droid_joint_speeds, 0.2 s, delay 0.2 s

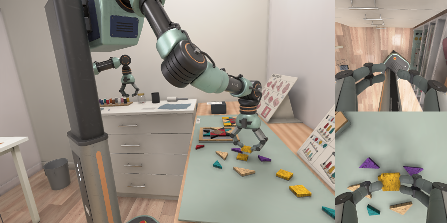R joints -12 36 86 37 -74 80, 342 -460 46, 0 0 -100, 12 -99 0, 32, tips 0 -25 130, 12 24 130, -12 24 130. L joints -24 39 134 36 -101 152, 287 315 211, 1 0 -100, 58 -81 1, 22, tips 0 20 130, 12 -19 131, -12 -19 130. Torso joints 919. Base. Camera -330 -791 390, 62 75 -24, 75 -66 -8

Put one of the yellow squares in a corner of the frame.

[0.46, -0.58, -0.20, -0.58, -0.25, -0.61, 0.86, 0.000, 0.000, 0.000, 0.000, 0.000, 0.000, 0.000, 0.000, 0.000, 0.00, 0.00, 0.00, 0.00, 0.00, 0.00, 0.83, 0.000, 0.000, 0.000, 0.000, 0.000, 0.000, 0.000, 0.000, 0.000, 0.000, 0.000, 0.000, 0.00]
